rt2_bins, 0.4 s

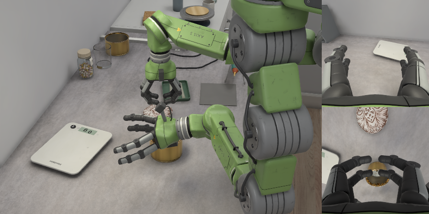R 535 -56 876, -1 1 -100, -75 -66 0, 13, tips 18 -15 130, 18 14 130, -18 14 131, -18 -14 131. L 473 179 902, 82 51 -26, 53 -85 0, 126, tips 18 74 147, 18 -74 147, -18 -74 147, -18 74 147. Camera -293 977 1711, 53 -65 -54, -79 -62 -2

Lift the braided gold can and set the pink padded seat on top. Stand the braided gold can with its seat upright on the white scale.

0 172 83 116 128 127 158 230 128 128 128 128 128 128 128 128 128 128 128 128 120 57 119 129 128 87 0 128 128 128 128 128 128 128 128 128 128 128 128
